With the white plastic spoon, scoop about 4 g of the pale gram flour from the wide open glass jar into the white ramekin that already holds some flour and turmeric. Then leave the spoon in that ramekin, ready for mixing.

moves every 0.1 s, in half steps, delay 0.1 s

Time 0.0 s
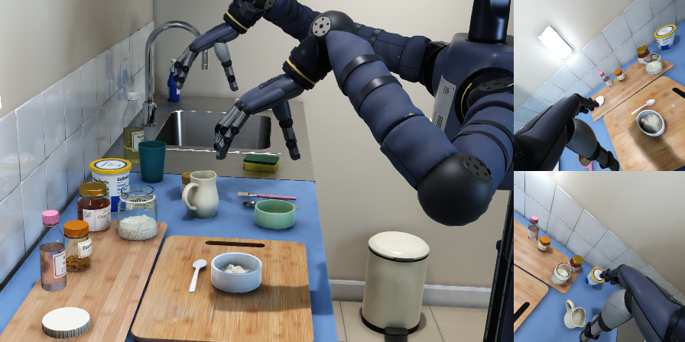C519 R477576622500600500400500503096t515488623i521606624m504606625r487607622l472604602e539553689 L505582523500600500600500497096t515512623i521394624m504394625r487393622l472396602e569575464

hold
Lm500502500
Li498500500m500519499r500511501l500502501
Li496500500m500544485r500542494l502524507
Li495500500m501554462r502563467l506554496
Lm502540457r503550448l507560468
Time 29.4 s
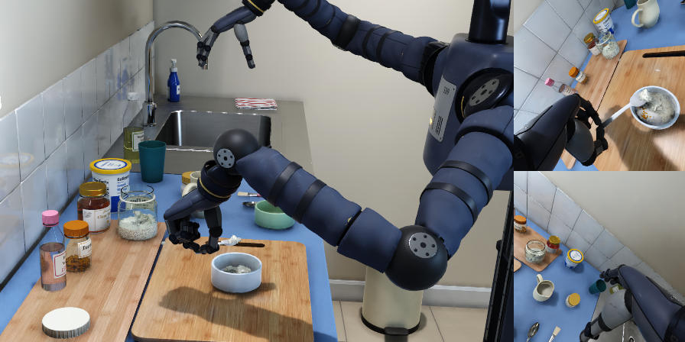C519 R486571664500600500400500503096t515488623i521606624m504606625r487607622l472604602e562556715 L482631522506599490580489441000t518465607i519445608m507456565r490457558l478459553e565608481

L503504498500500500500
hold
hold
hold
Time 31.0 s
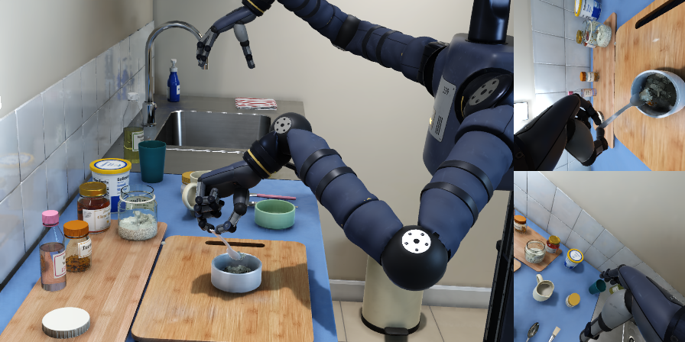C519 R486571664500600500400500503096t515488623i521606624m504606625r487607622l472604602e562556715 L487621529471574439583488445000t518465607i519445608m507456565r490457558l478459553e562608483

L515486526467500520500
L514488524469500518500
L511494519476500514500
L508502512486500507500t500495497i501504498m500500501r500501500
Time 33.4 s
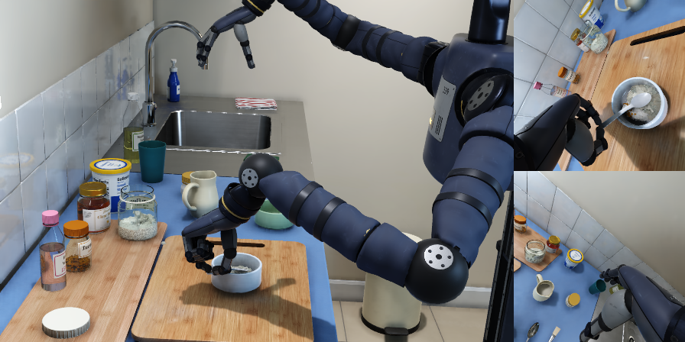C519 R486571664500600500400500503096t515488623i521606624m504606625r487607622l472604602e562556715 L486642527496598480580491440000t518465607i519445608m507455563r490457556l479459552e571612480

hold
hold
hold
Lt500497498i500503498
Lt500499500i500501500
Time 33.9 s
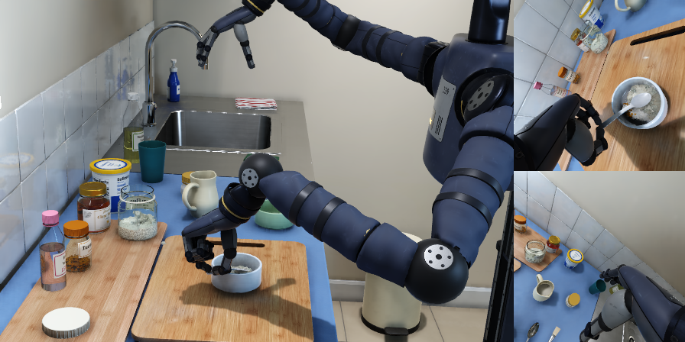C519 R486571664500600500400500503096t515488623i521606624m504606625r487607622l472604602e562556715 L486642527496598480580491440000t518465607i519445608m507455563r490457556l479459552e571612480

Lt500501500i500499500
Lt500503500i500497500
Lt500504500i500496500
Lt500509500i499489500m500501504r500501502l500501502
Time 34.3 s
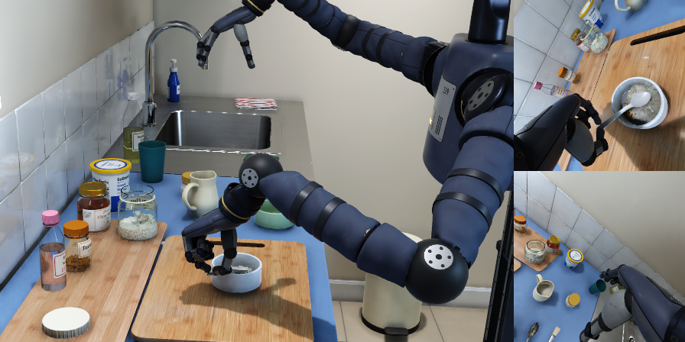C519 R486571664500600500400500503096t515488623i521606624m504606625r487607622l472604602e562556715 L486642527496598480580491440004t518468606i519443608m507455563r490457556l479459552e571612480

Lt500507501i499489500m500502507r500500504l500501504
Lt500504500i499492500m500502507r500501504l500501503
Lm500500506r500503504l501502503
Lr500502504l501502503
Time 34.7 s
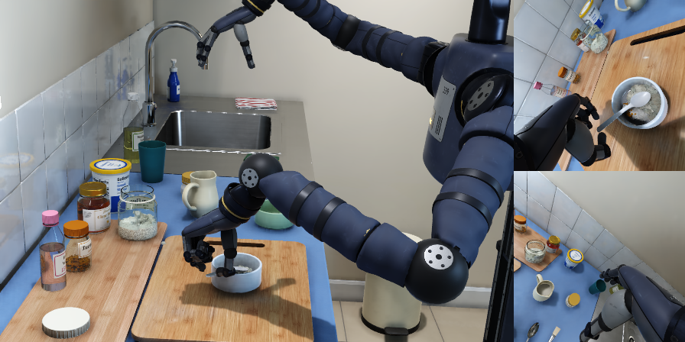C519 R486571664500600500400500503096t515488623i521606624m504606625r487607622l472604602e562556715 L486642527496598480580491440015t518474607i518432608m507457571r490459561l479460555e571612480

L501496502m500500503r500501505
L501488502l500500502
L501476504
L500462507
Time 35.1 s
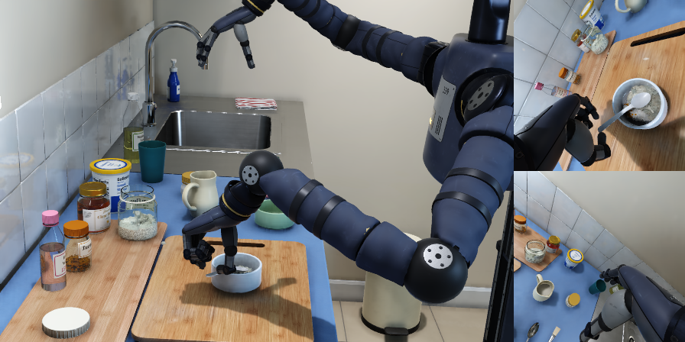C519 R486571664500600500400500503096t515488623i521606624m504606625r487607622l472604602e562556715 L486639528496598480580491440015t518474607i518432608m507457574r490460566l479462558e570611480

L499448506l500499501
L495432496
L491418487
L488412482
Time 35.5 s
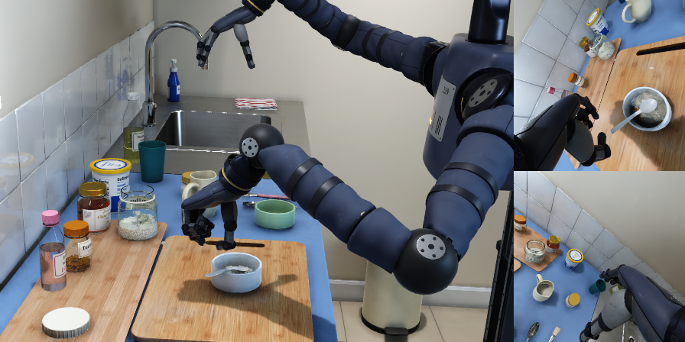C519 R486571664500600500400500503096t515488623i521606624m504606625r487607622l472604602e562556715 L485622527496598480580491440015t518474607i518432608m507457574r490460566l479461559e565606479

L488418482
L489434483
L493456486
L497480492
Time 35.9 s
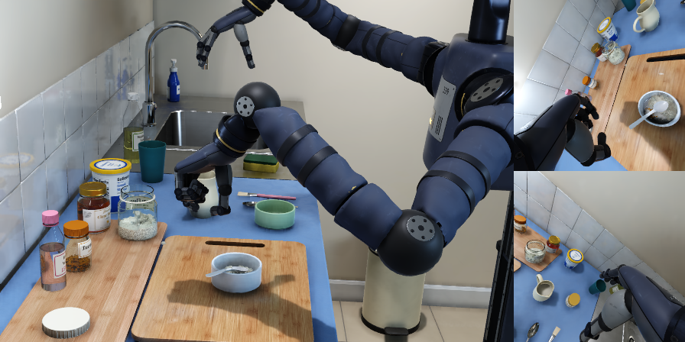C519 R486571664500600500400500503096t515488623i521606624m504606625r487607622l472604602e562556715 L483610523496598480580491440015t518474607i518432608m507457574r490460566l479461559e560600479

hold
hold
hold
hold
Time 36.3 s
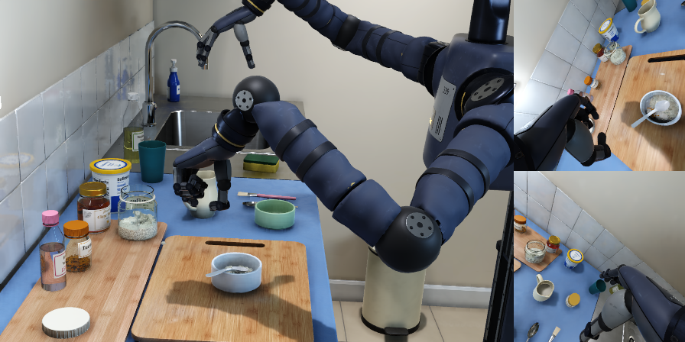C519 R486571664500600500400500503096t515488623i521606624m504606625r487607622l472604602e562556715 L483610523496598480580491440015t518474607i518432608m507457574r490460566l479461559e559600479

hold
hold
hold
hold
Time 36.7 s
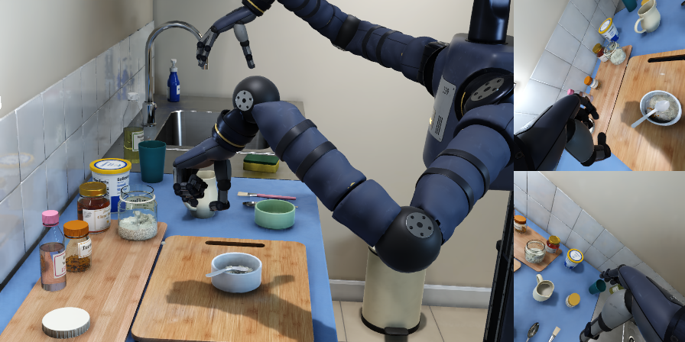C519 R486571664500600500400500503096t515488623i521606624m504606625r487607622l472604602e562556715 L483610523496598480580491440015t518474607i518432608m507457574r490460566l479461559e559600479

hold
hold
hold
hold
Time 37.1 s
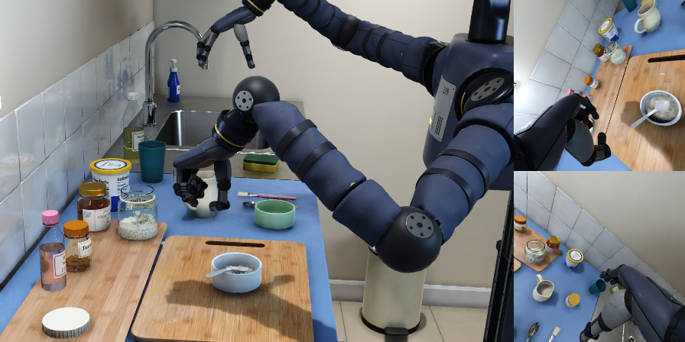C519 R486571664500600500400500503096t515488623i521606624m504606625r487607622l472604602e562556715 L483610523496598480580491440015t518474607i518432608m507457574r490460566l479461559e559600479

done
